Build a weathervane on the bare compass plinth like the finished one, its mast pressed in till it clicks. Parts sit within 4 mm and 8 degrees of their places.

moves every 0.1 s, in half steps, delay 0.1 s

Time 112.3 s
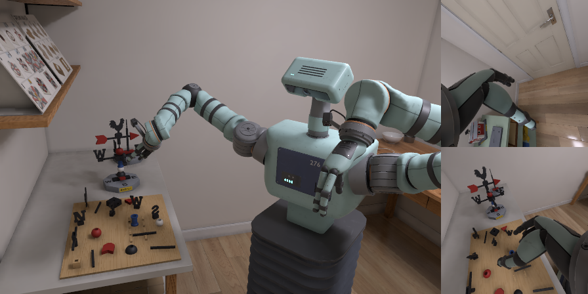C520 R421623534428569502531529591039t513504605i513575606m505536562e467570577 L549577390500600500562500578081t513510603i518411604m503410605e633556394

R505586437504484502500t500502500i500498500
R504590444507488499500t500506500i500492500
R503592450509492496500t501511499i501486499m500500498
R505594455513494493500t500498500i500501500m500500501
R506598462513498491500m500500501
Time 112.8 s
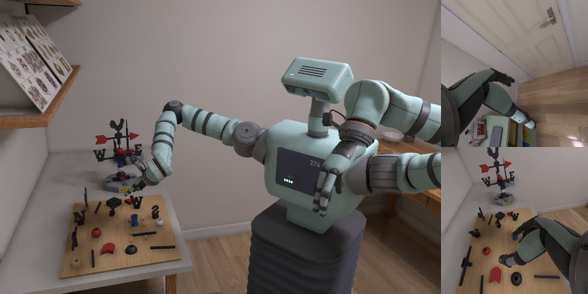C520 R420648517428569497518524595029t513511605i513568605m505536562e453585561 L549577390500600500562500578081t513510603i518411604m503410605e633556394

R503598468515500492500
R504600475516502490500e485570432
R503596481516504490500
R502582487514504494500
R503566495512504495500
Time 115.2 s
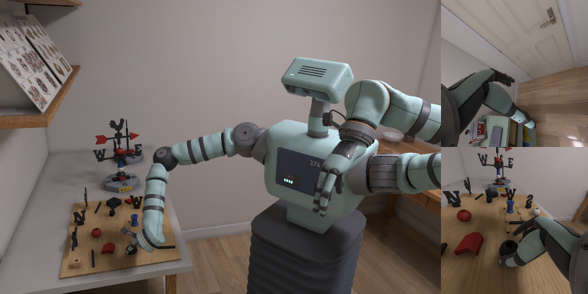C520 R421696508438576516524498597036t513506605i513573605m505536562e450620533 L549577390500600500562500578081t513510603i518411604m503410605e633556394

R502510501
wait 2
Rt497500500i499500500
Rt497503500i499497500
Rt497505500i499495500
Rt498505500
hold
Ri500496500
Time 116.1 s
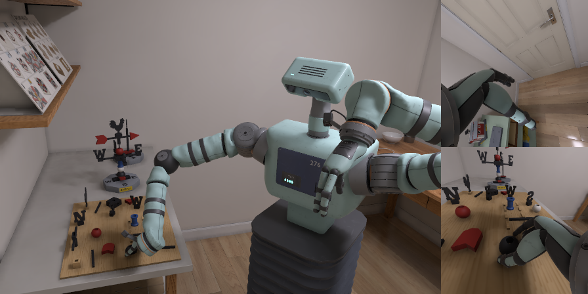C520 R421698508437576516523499597033t515508605i513571605m505536562e450621532 L549577390500600500562500578081t513510603i518411604m503410605e633556394

Rt498504500i500496500
Ri500495500
Rt498504500
Ri500496500
Rt498504500i500495500
hold
Rt497504500i499495500
Rt497504500i499495500
hold
Rt498504500i500494500
Rt498505499i500494499
Ri500493499
Rt498505499
Rt498504499
Rt498508499i500491499m500500498
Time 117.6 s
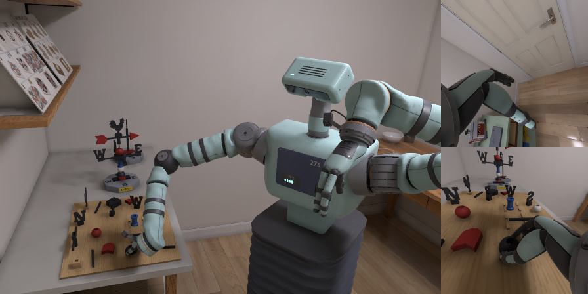C520 R421698508437576516523499597024t515513605i513563606m505536562e450621532 L549577390500600500562500578081t513510603i518411604m503410605e633556394

Rt499511498i501488497m500500497
hold
Rt499511498i501488497m500500497
Rm500500497
hold
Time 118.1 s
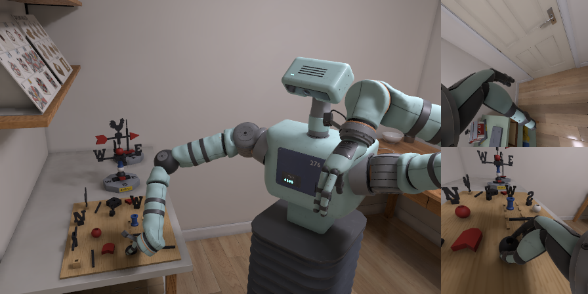C520 R421698508437576516523499597022t515515604i514561605m505536558e450621532 L549577390500600500562500578081t513510603i518411604m503410605e633556394

hold
R502484501m500500497
R501464503
R499438502497496501500t500508499i500492499
R501420503497492501500t500505500i500495500m500501498
R501406507497490501500t500506500i500494500m500501500
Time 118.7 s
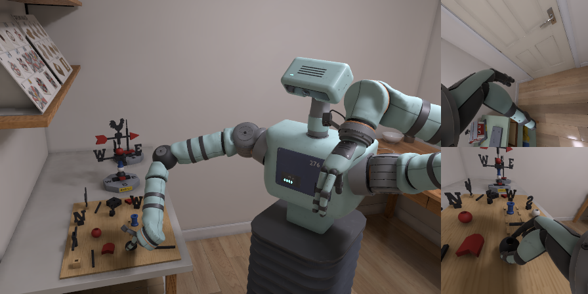C520 R421691508437577514522500598022t514514604i513561605m505537555e449616535 L548577390500600500562500578081t513510603i518411604m503410605e633556394

R497400510497488501500t501507499i501492499m500501500
R494396512497486501500t501509499i501491498
R492396516499484502500t501510499i501490498m500500499
R487400521499484502500t501511499i501489498
R485400526500484500500t501512498
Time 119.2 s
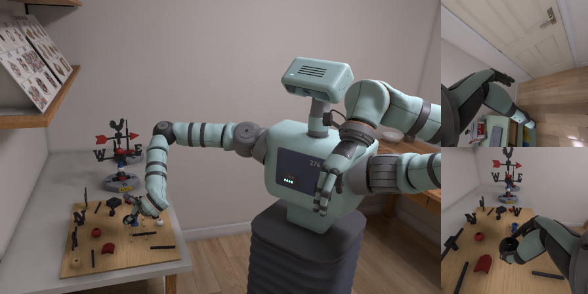C520 R420664510435576504509503600023t514514605i513561605m505538554e448596547 L549577390500600500562500578081t513510603i518411604m503410605e633556394

R484402532500484500500m500500499
R482406540502486501500
R481408546502486501500
R484410550502486501500
R486412554504488500500
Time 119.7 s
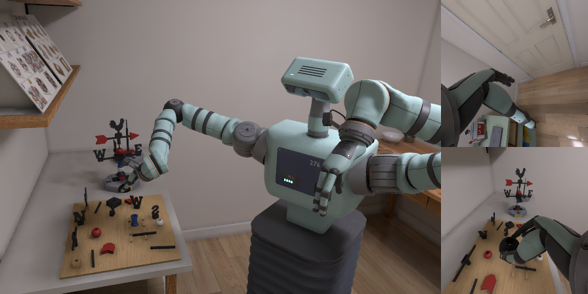C520 R415639519436576494494503600022t514515605i513561606m505538553e456580565 L549577390500600500562500578081t513510603i518411604m503410605e633556394

R490412555504490500500
R491410554504492500500t500509499i501490498
R493410550504494500500t500505499i501494499
R493414546t500504499i501495499m500500501
R493422541m500500502
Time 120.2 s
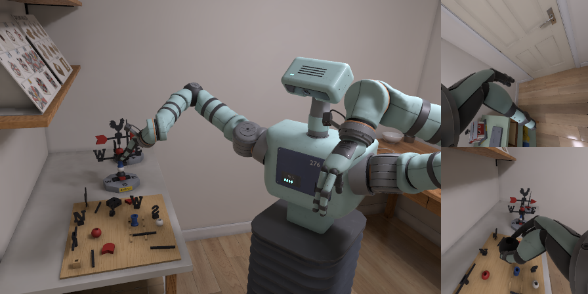C520 R411615534437577491485499599022t514515605i513562606m505538553e471567580 L549577391500600500562500578081t513510603i518411604m503410605e633556394

R492450534i500495499m500500503
R492476525
R495490515
hold
hold
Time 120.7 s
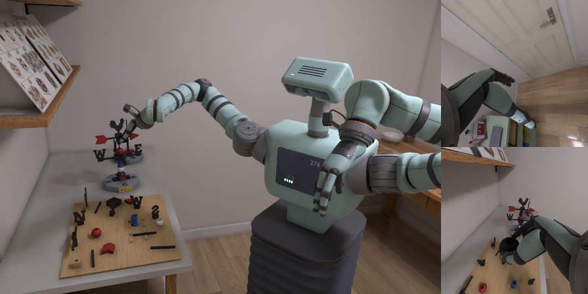C520 R409603542437577491485499599023t514514604i512561605m505537556e478565585 L549577390500600500562500578081t513510603i518411604m503410605e633556394

hold
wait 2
B499499500
B497496500
B493491500
R502498505499498502500 B489486500
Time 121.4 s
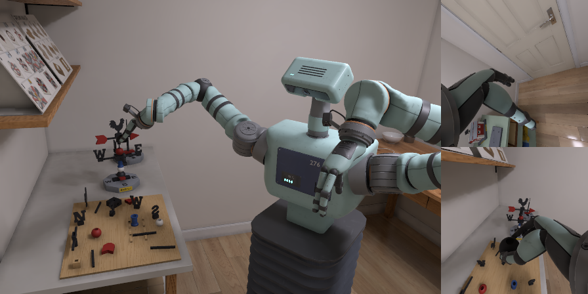C520 R409603542437577491485499599023t514514604i512561605m505538556e478565585 L549577391500600500562500578081t513510603i518411604m503410605e633556395

B486481500
R499500511 B483477500
B479472500
B476468500
B473465500
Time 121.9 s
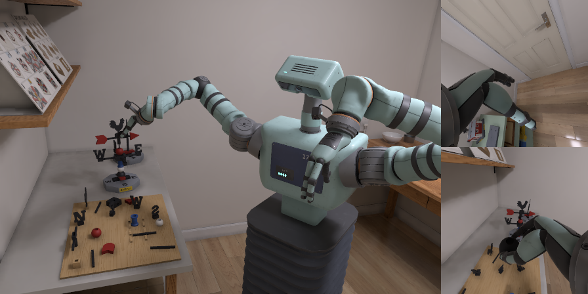C520 R405603558436576491484499599023t514514604i512561605m505538556e474565604 L545577407500600500562500578081t513510603i518411604m503410605e629556413

B470461500
B468457500
B465454500
B463451500
B461449500
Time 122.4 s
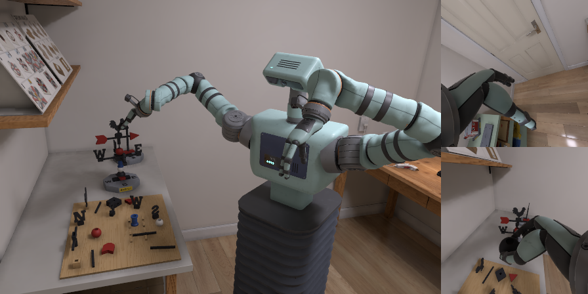C520 R398603586436576491484499599023t514514604i512561605m505538556e467565633 L538577435500600500562500578081t513510603i518411604m503410605e621556442

B460447500
B458445500
B457444499
B456443499
B456442500
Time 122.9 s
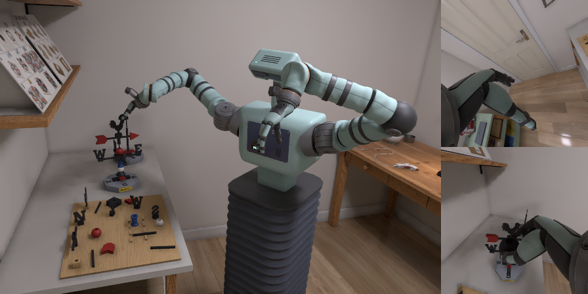C520 R389603619436576491484499599023t514514604i512561605m505538556e459565663 L529577468500600500563500578081t513510603i518411604m503410605e614556472

B456442500
B457443500
B457443500
B458444500
B459445500
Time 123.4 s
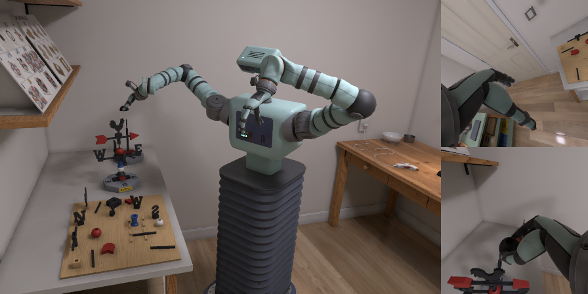C520 R379603662436576491484499599023t514514604i512561605m505538556e448565709 L518577511500600500563500578081t513510603i518411604m503410605e602556518

B460448500
B461450500
B464452500
B466455500
B468458500
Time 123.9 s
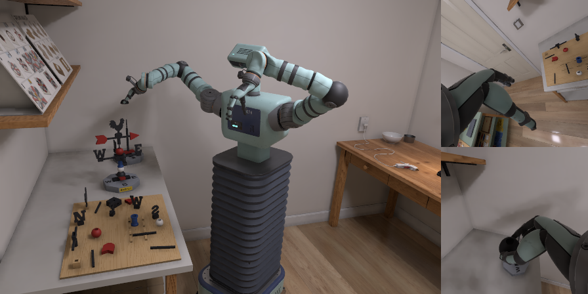C520 R370603697436576490484499599023t514514604i512561605m505538556e439565742 L510577545500600500563500578081t513510603i518411604m503410605e594556551

B471462500
B474465500
B477469500
B480474500
B483478500
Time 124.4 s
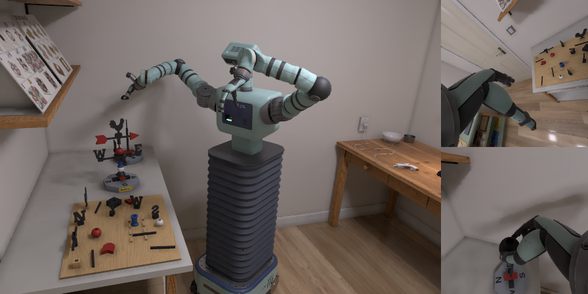C520 R364603721436576490484499599023t514514604i512561605m505538556e434565765 L504577569500600500563500578081t513510603i518411604m503410605e588557574

B486483500
B490487500
B494492499
hold
hold
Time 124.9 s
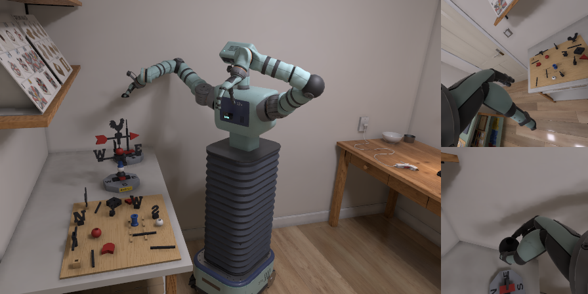C520 R362603730436576490484499599023t514514604i512561605m505538556e432565772 L502577579500600500563500578081t513510603i518411604m503410605e587557581

hold
hold
hold
hold
hold
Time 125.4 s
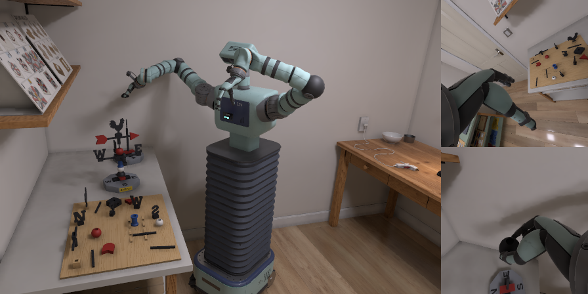C520 R362603729436576491484499599023t514514604i512561605m505538556e433565772 L502577578500600500563500578081t513510603i518411604m503410605e586556581

hold
hold
R503514499
R501534503
R500556504
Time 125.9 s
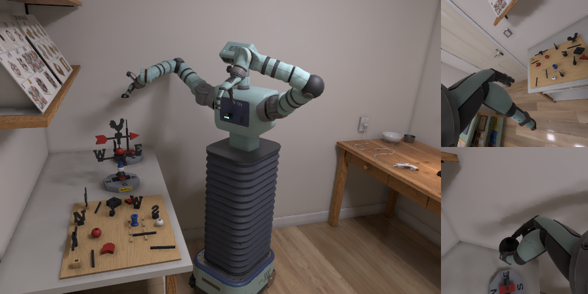C520 R362606729436576491484499599023t514514604i512561605m505538556e432565772 L502577578500600500563500578081t513510603i518411604m503410605e586556581

R501574503
R504582502
R503578499t501508499i501493499
R504564497t501509499i501492499m500500499
R504548500t500510499i501491498m500500498
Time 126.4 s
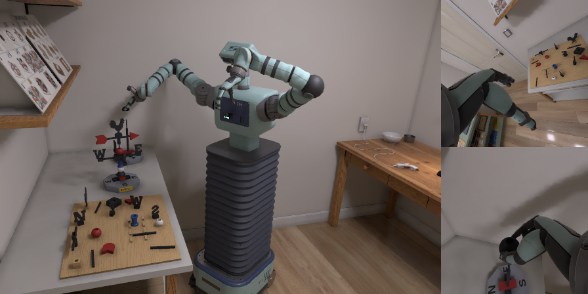C520 R362627730436576491484499599023t514514604i513561605m505538556e426567768 L502577578500600500563500578081t513510603i518411604m503410605e586556581

R504538500t500508499i501492498
R504528500t500505500i501495499
R504514500m500500501
hold
hold
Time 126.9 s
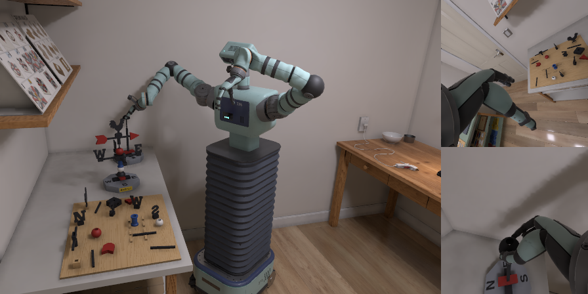C520 R362636729436576491484499599023t514514605i513561605m505537554e424569767 L502577578500600500563500578081t513510603i518411604m503410605e586556581

R502496501
R502498501
R503508504501500503500
R502522505500500504500
R503536504
R504542502
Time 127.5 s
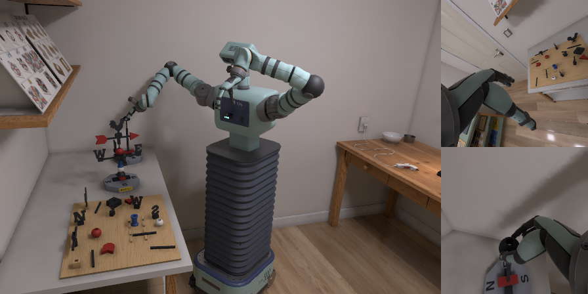C520 R362638730435575491484499599023t514514605i513561605m505538555e423570766 L502577578500600500563500578081t513510603i518411604m503410605e586556581

R502540501
R502536501
R504524502
R504512502
R502506501
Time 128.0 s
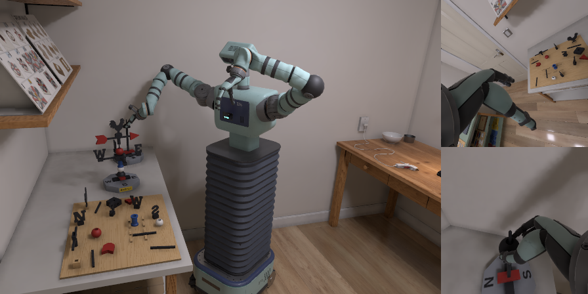C520 R362649730435575491484499599023t514514605i513561605m505538555e418574763 L502577578500600500563500578081t513510603i518411604m503410605e586556581

hold
R503498499
R503498499
R504498500
R504498502
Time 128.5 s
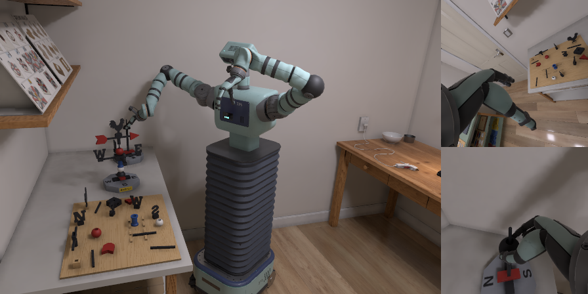C520 R362651730435575491484499599023t514514605i513561605m505538555e418574763 L502577578500600500563500578081t513510603i518411604m503410605e586556581

hold
hold
R502498501
hold
R502498501
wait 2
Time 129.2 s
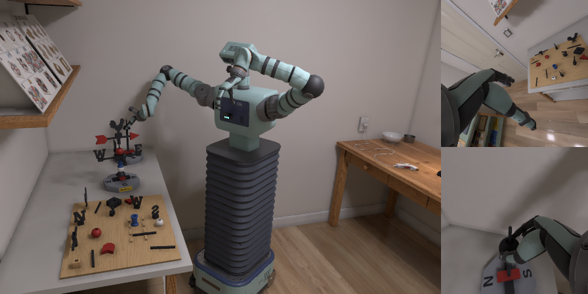C520 R362651730435575491484499599023t514514605i513561605m505538555e418575763 L502577578500600500563500578081t513510603i518411604m503410605e586556581

R504514500
R504532500
R502544501
R502548501
R502550501
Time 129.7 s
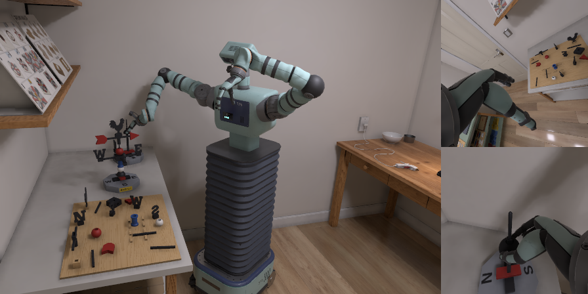C520 R362659730435575491484499599023t514514605i513561605m505538555e415578761 L502577578500600500563500578081t513510603i518411604m503410605e586556581

R504550500
R504550500
R503550499e482530478
R504550502
R503548499t501507499i500495499m500499501
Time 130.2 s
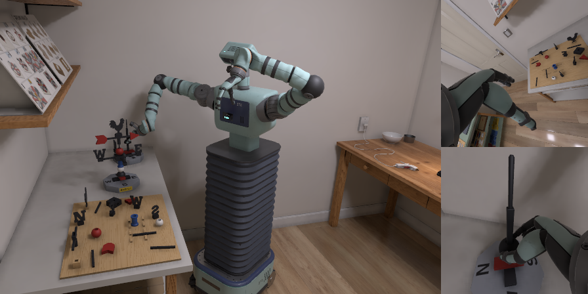C520 R362674730435575491484499599023t514514605i513561605m505538555e410587756 L502577578500600500563500578081t513510603i518411604m503410605e586557581

R502544501t501506499
R504538502
R504526502
R502514501
R503506499
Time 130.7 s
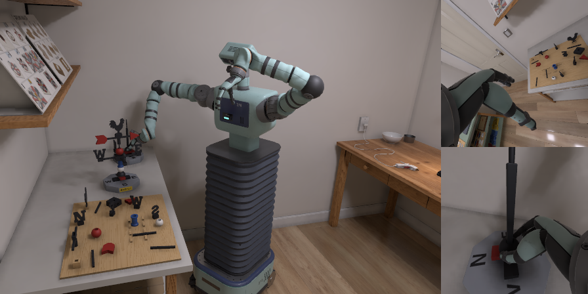C520 R362686730435575491484499599022t515514605i512562605m505537556e407596751 L502577578500600500563500578081t513510603i518411604m503410605e586557581

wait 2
Rt500504500i500496500
Rt500501500i500499500
Rt500499500i500501500
Rt500499500i500501500
Rt500498500i500502500
Rt500497500i500502500
R502496501499500502500t500494500i500506500m500500501
Rt499494500i500508500m500500503
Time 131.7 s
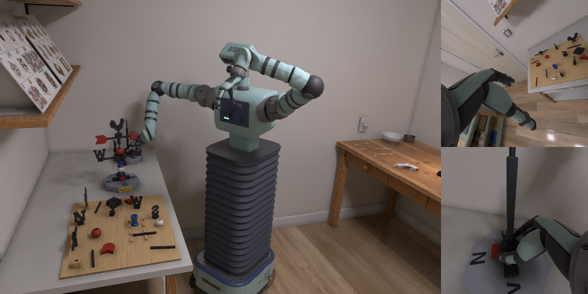C520 R362686730434575490484499599028t515510605i512565605m505537556e407596751 L502577578500600500563500578081t513510603i518411604m503410605e586557581

Rt498496500m500500505
hold
Rm500500503
Rm500500502
R506494501
R519484503
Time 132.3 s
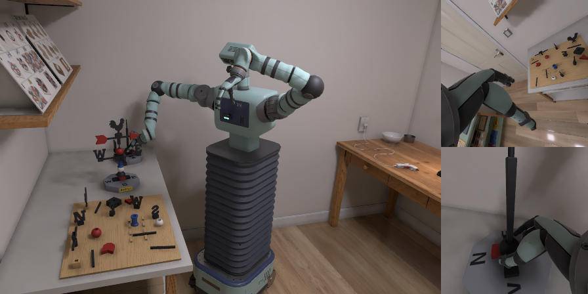C520 R362686730434575490484499599035t513506605i512572605m505536562e407596751 L502577578500600500563500578081t513510603i518411604m503410605e586557581

R535472506
R552466508
R563458509
R555436498
R538414483501500498500
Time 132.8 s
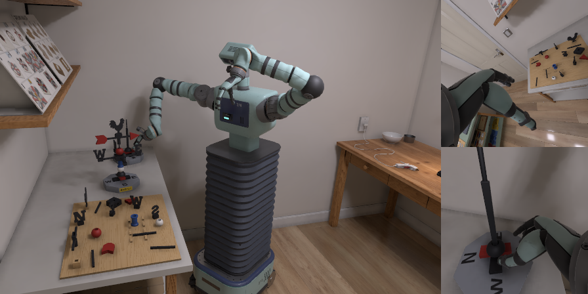C520 R373679731434575490484499599035t513506605i512572605m505536562e409590755 L502577578500600500563500578081t513510603i518411604m503410605e586557581

R513404466502496492500
R487404451503492486500
R471408443504490479500
R464412439504488475500
R462414438504488475500
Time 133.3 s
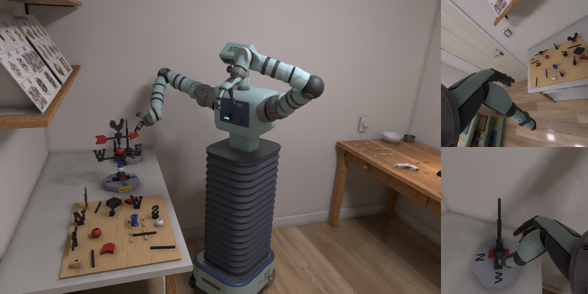C520 R373653719445583488478499598035t513506605i512572605m505536562e415577760 L502577578500600500563500578081t513510603i518411604m503410605e586557581

R465416435505488478500
R476416432504486479500
R489418429503486481500
R503428428504488484500e473500455
R516440428504490488500e473494446
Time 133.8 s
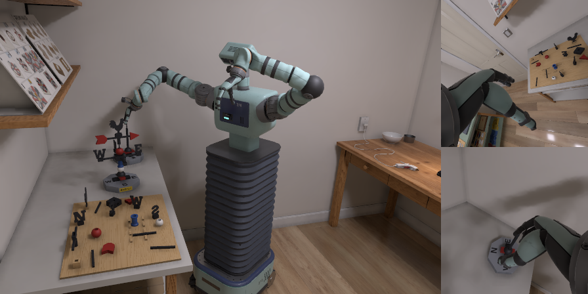C520 R366631701466593486467502594035t513506605i512572605m505536562e410576752 L502577578500600500563500578081t513510603i518411604m503410605e586557581

R523460442504492493500e479498453
R521478459502494496500
R513490479
R505496494
hold
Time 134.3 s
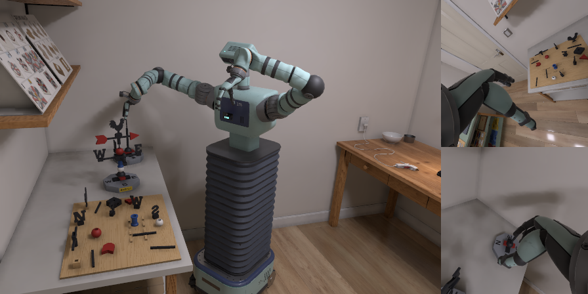C520 R370624689471595487462501592035t513506605i512572605m505536562e407576745 L502577578500600500563500578081t513510603i518411604m503410605e586556581

hold
hold
hold
B501502500
B503508500
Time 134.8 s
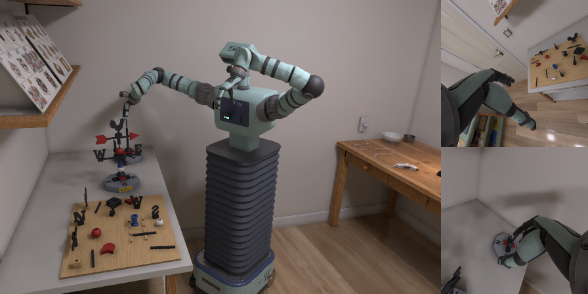C520 R370624689471595486462502592035t513506605i512572605m505536562e407576744 L502577578500600500563500578081t513510603i518411604m503410605e586556581

B506516500
B510525500
B513533500
B516540500
R506494496500500500500 B519547499
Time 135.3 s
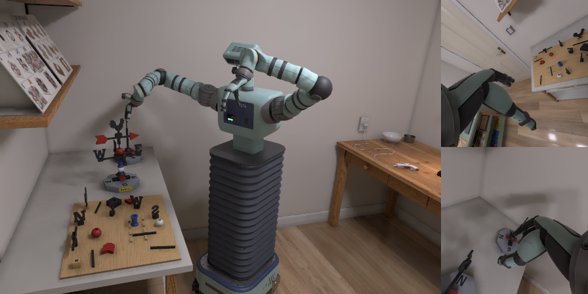C520 R377624677472595486462502592035t513506605i512572605m505536562e412576734 L508577566500600500563500578081t513510603i518411604m503410605e593557571

B521552499
B522556500
B524560500
B525562500
B525563500
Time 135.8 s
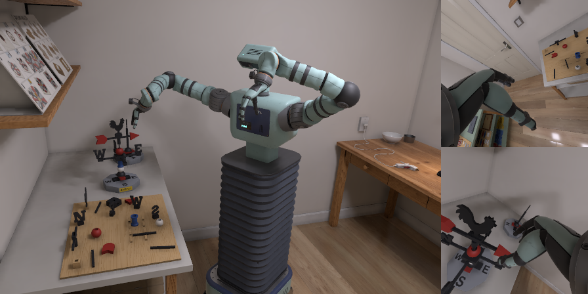C520 R395624645472595486462502592035t513506605i512572605m505536562e432576701 L526577534500600500563500578081t513510603i518411604m503410605e611557537

R503496499 B525564499
B524562499
B523560500
B522556500
B521551500
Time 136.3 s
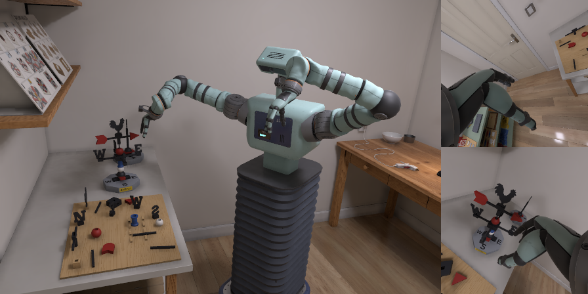C520 R413624614471595486462502592035t513506605i512572605m505536562e450576670 L544577502500600500563500578081t513510603i518411604m503410605e629556506

B518546500
B515539500
B513532500
B510524500
B506515499
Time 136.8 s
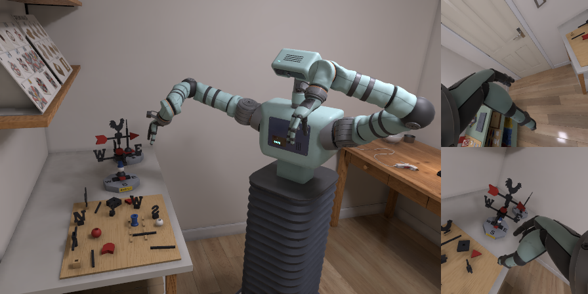C520 R423623595471595486462502592035t513506605i512572605m505536562e459576653 L555577484500600501563500578081t513510603i518411604m503410605e638556489

B503507500
hold
hold
hold
hold
